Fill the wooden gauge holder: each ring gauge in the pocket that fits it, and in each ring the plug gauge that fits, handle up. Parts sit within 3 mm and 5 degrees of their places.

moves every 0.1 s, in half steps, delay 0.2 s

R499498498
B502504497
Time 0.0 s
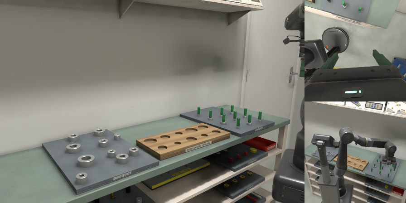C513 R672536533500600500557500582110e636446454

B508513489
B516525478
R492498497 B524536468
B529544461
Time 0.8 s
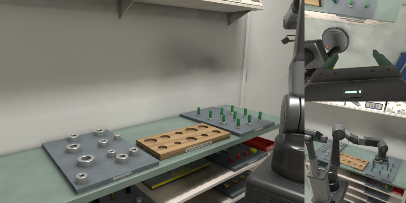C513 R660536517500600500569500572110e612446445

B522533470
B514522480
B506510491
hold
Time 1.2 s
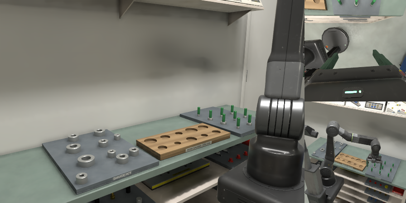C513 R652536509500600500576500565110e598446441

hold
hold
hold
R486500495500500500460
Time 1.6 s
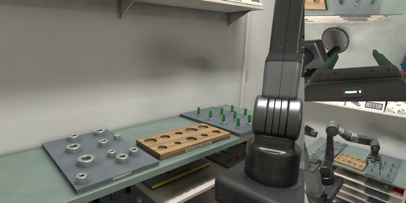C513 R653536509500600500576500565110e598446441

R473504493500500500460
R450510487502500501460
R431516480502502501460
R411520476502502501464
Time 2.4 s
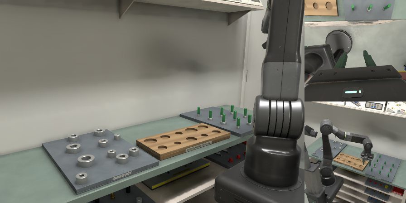C513 R624543502499600501577500564051e589443428

R392524472
R394526474502502504500
R394526474
R394524474
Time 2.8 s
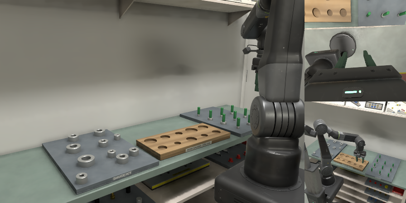C513 R604548497498600503578500563051e586443418

R394524474503500502500
R394526474503502502500
R394526474502502504500
R393526475
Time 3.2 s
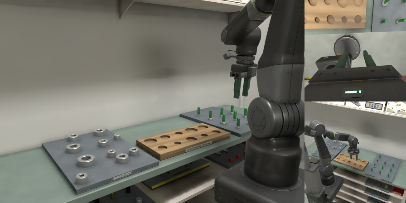C513 R582554491498600505578499562051e588443413

R393526475502502504500
R393526475502502504500
R393524475502502504500
R393526475
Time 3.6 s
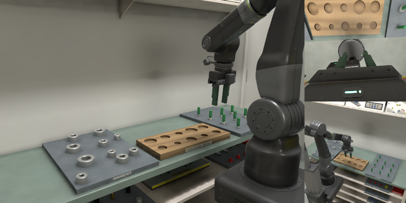C513 R559559486497600507579499561051e588443416

R393526475502502504500
R391526474
R391526474
R393526475502500504500
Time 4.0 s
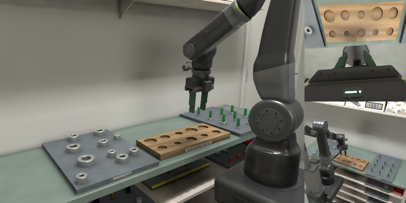C513 R537565480496600508580499560051e580443423

R393526475501502506500
R393526475501502506500
R393526475
R393524475500502503500
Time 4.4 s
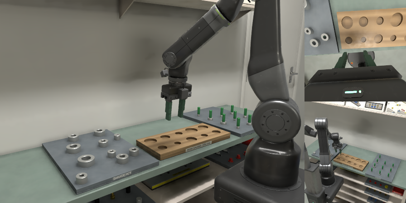C513 R514571475494599509581499559051e566445428

R395524475502502504500
R405524479
R418524481
R436524486502502501500
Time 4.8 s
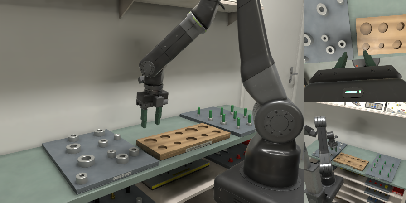C513 R492576469493599511581499558051e549450430

R455524490
R475520494500500503500
R491516499
R500508500
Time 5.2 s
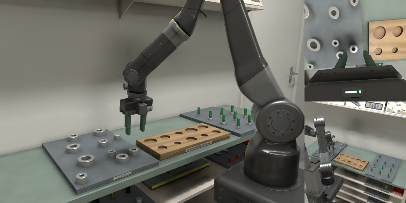C513 R482581467493599512582499558051e539454430

hold
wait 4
R504498501
hold
hold
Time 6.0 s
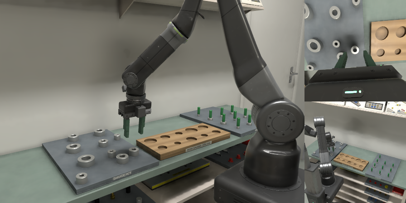C513 R481582467492599512582500558051e539454430

hold
R503506500
R501518498
R501536498
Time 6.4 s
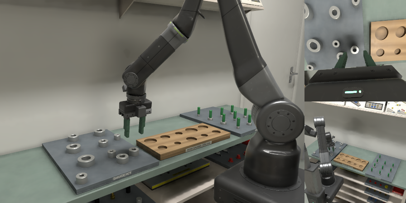C513 R482583467492599512582500558051e538454431

R501550496
R502554497
R502548497
R501534498
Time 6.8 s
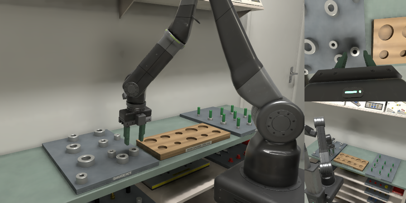C513 R481593467492599512582500558051e531459432

R501520498
R503508500
hold
hold
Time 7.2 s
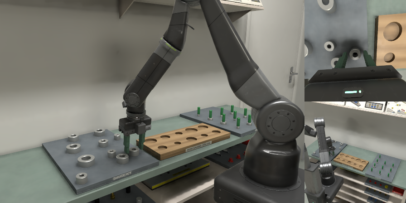C513 R481598466492599512582500558051e527461433

R503498500500500500472
hold
hold
hold
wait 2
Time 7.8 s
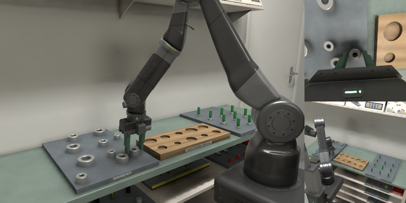C513 R481598466492599512582500558036e527461433

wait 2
R503486500
R504474501
R515462506
R534458514
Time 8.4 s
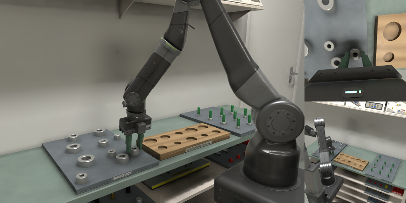C513 R482596466492599512582500558036e529460433

R563468525
R583484535
R591494538
R583500535
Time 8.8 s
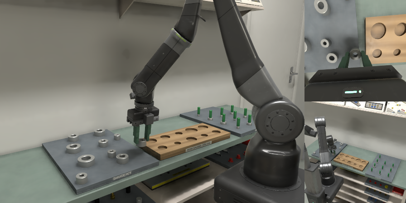C513 R493590471492599511582500558036e539455434

R566508527
R548516519
R527518510
R512516504
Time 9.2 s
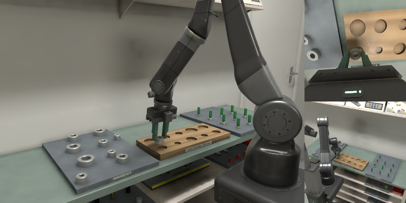C513 R508592478492599511582500558036e544453438

hold
R500502500
hold
hold
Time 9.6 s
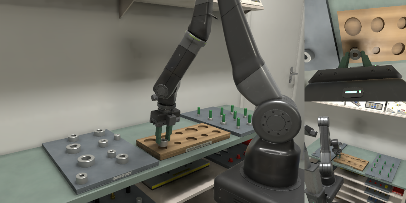C513 R509594478492599512582500558036e542454439

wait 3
R501500498
R501506498
R501510498
R501510498
R501508498
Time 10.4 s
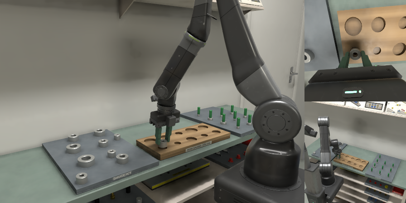C513 R509595478492599512582500558036e541455440

R501508498
R503510500
R503510500
R503508500
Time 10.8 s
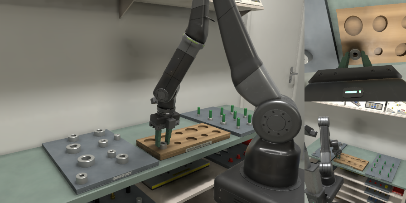C513 R509598478492599512582500558036e539456441

hold
hold
R501498498
hold
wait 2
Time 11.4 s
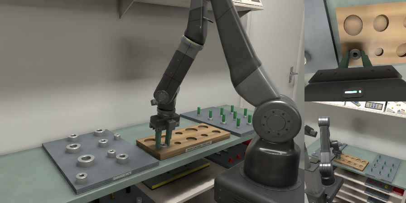C513 R509598478492599512582500558036e538457441

R502500501500500500510
R502500501500500500509
hold
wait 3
R501498498
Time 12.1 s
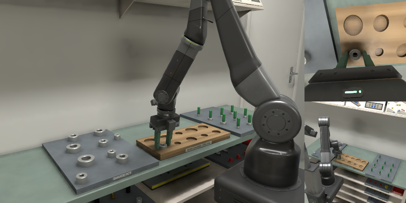C513 R509599478492599512582500558045e538457442

R501492498
R501482498
R498468496
R490458490500500500512
R469460478
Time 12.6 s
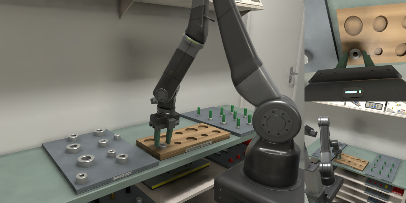C513 R508594477492599512582500558045e541455440

R448472463
R431484449
R421494442
R418498442
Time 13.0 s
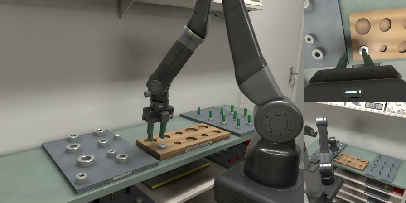C513 R498589470492599512582499558057e542453433

R420500443499500502500
R429502447
R439502454
R451506465
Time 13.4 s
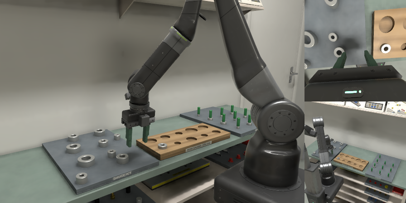C513 R481589458492599512582500558057e534456427

R464512475
R482516484
R493512493
R498508499
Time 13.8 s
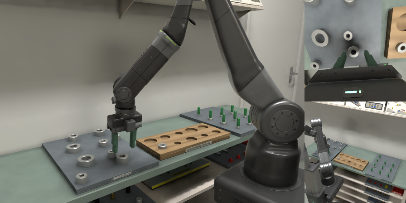C513 R472592452492599512582500558057e528459424

hold
hold
hold
R503504500
R503510500
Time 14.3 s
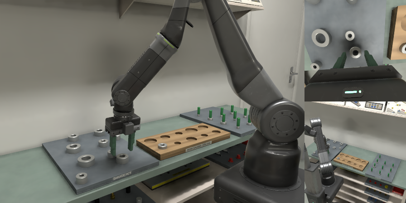C513 R472593452492599511582500558057e527460424

R503518500
R503524500
R502520501
R502512501
